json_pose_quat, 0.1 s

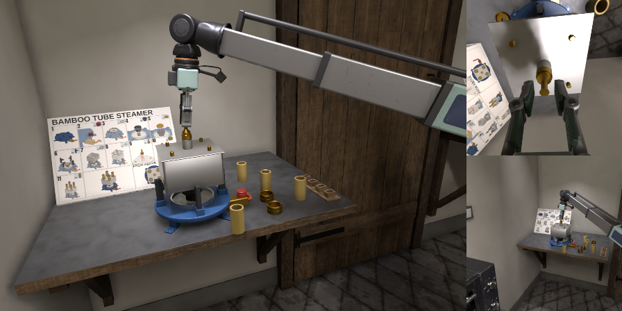R 765 -504 278, 12 0 -99, 4 100 1, 29. Base. Camera 891 293 430, -29 -90 -31, -95 32 -5
{"arm": {"position": [0.765, -0.504, 0.278], "rotation": [0.061, 0.021, 0.998, 0.001], "gripper": 0.029}, "base": [0.000, 0.000, 0.000]}

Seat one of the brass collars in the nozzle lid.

{"arm": {"position": [0.763, -0.504, 0.291]}}
